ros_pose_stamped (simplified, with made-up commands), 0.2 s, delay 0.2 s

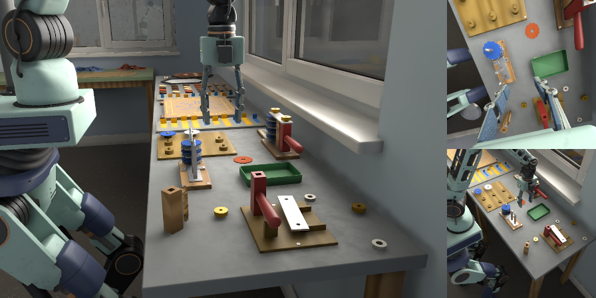R 429 -29 172, 0 0 -100, 100 0 0, 64. Base. Camera 293 -892 384, 15 93 -33, 99 -16 -1
pose: {position: {x: 0.4293, y: -0.0294, z: 0.1716}, orientation: {x: -0.706, y: -0.708, z: 0.000, w: 0.001}}
gripper: {position: 0.0644}
base: {forward: 0.0000, left: 0.0000, turn_left: 0.000}

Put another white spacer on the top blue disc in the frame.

pose: {position: {x: 0.4290, y: -0.0295, z: 0.1719}, orientation: {x: -0.707, y: -0.708, z: 0.000, w: 0.001}}
base: {forward: 0.0237, left: -0.0342, turn_left: 0.000}
